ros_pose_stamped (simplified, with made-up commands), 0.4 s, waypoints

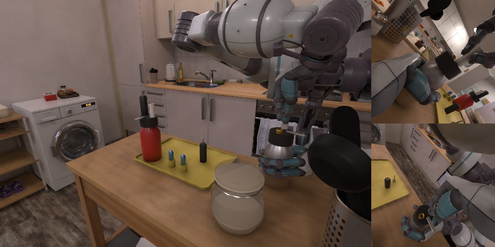R 532 -196 220, -1 -1 -100, -97 -23 1, 3, tips 22 46 153, 30 65 154, 6 74 155. L 548 -235 82, -2 -100 -8, -100 2 0, 44, tips 22 -21 152, 30 -89 154, 6 -82 153. Base. Camera 1152 -271 409, -88 -33 -34, -34 94 -3
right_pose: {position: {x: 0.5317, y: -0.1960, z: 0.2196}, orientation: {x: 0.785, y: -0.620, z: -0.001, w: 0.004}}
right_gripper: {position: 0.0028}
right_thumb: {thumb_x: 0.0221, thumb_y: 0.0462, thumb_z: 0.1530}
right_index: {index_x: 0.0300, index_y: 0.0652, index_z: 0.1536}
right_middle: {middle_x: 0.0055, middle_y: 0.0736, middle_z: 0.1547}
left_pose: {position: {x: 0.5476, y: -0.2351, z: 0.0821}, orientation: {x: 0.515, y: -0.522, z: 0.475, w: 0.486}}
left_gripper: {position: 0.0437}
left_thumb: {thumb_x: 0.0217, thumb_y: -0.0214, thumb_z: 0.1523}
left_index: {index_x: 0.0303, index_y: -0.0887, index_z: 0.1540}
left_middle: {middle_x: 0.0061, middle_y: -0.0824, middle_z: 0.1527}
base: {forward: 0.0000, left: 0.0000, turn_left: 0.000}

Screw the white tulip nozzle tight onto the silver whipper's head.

right_pose: {position: {x: 0.5272, y: -0.1960, z: 0.2195}, orientation: {x: 0.441, y: -0.897, z: -0.001, w: 0.000}}
right_gripper: {position: 0.0000}
right_thumb: {thumb_x: 0.0222, thumb_y: 0.0562, thumb_z: 0.1499}
right_index: {index_x: 0.0291, index_y: 0.0610, index_z: 0.1526}
right_middle: {middle_x: 0.0060, middle_y: 0.0686, middle_z: 0.1529}
left_pose: {position: {x: 0.5489, y: -0.2352, z: 0.0800}, orientation: {x: 0.515, y: -0.522, z: 0.475, w: 0.486}}
left_gripper: {position: 0.0289}
left_thumb: {thumb_x: 0.0203, thumb_y: -0.0352, thumb_z: 0.1510}
left_index: {index_x: 0.0296, index_y: -0.0789, index_z: 0.1520}
left_middle: {middle_x: 0.0061, middle_y: -0.0822, middle_z: 0.1526}
base: {forward: -0.0005, left: -0.0003, turn_left: 0.000}
